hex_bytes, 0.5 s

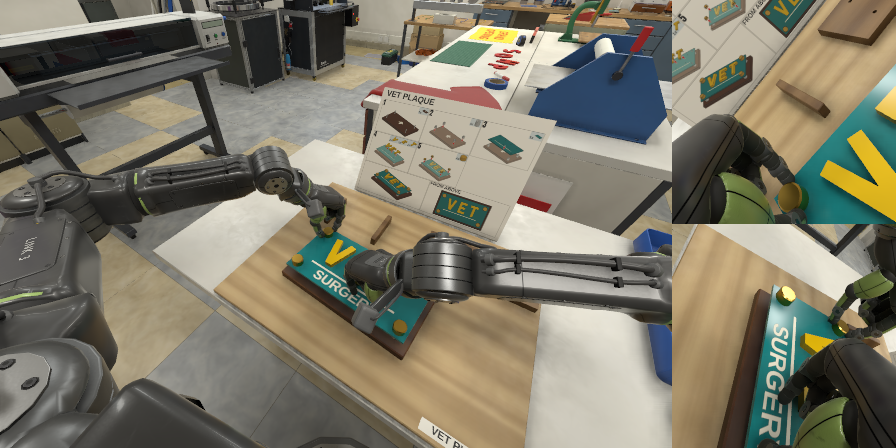R 49 457 268, 0 100 1, -60 -1 80, 20, tips 15 22 124, 15 71 125, 6 44 75, -10 40 66, -21 39 60. L -17 456 448, -1 100 0, -80 0 -60, 11, tips 14 -28 124, 17 -63 126, 7 -45 69, -10 -42 62, -21 -41 56. Base. Camera 528, 0 70 71, 100 0 0

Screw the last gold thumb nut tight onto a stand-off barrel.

800800800800800800CA9800800800800800800800800800800800800800800800800800800800800800D0A7FD8A781A7D67508198018018228018008187FB80D80D800800800
